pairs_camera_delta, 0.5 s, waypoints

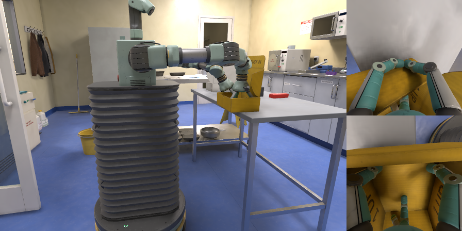R 382 -52 1206, 0 97 25, -89 -12 44, 105, tips 0 -61 146, 52 30 146, -53 30 147. L 400 -106 1375, 55 79 27, 62 -60 50, 18, tips 0 7 144, 7 -3 143, -31 -18 145. Base. Camera 1071, -1 -97 -25

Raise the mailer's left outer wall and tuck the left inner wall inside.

R: position x=-2 y=+11 z=+1 rotation rx=-0.6 ry=-1.2 rz=+1.3 grip=-6 thumb thumb_x=+0 thumb_y=+0 thumb_z=+0 index index_x=-1 index_y=+0 index_z=+0 middle middle_x=+9 middle_y=-1 middle_z=+0 | L: position x=+1 y=+2 z=+0 rotation rx=+0.1 ry=+0.0 rz=+0.1 grip=-16 thumb thumb_x=+0 thumb_y=-10 thumb_z=-3 index index_x=-10 index_y=+5 index_z=-4 middle middle_x=+11 middle_y=+6 middle_z=-2 | base forward=+0 left=+0 turn_left=+0.0
